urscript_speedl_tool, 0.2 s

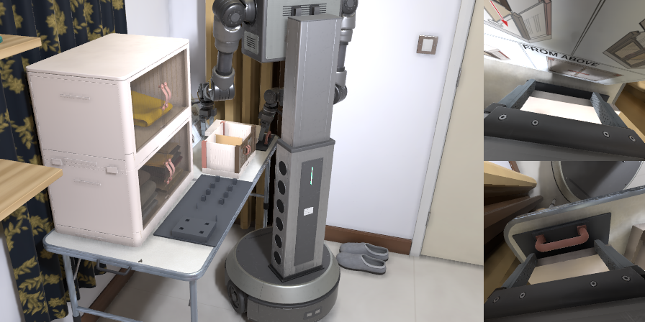R 123 956 2260, -19 98 5, -27 -1 -96, 110. L -161 957 2321, 0 100 4, 27 -4 96, 107. Base. Camera 1006, 1 44 90, 100 -2 0

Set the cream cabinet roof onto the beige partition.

speedl(in_tool([-0.030, 0.001, -0.120, 0.00, 0.00, 0.00]), a=5) # right
rq_move(0) # right
speedl(in_tool([-0.001, 0.004, -0.121, 0.00, 0.00, 0.00]), a=5) # left
rq_move(7) # left
set_base([0.000, 0.000, 0.00])
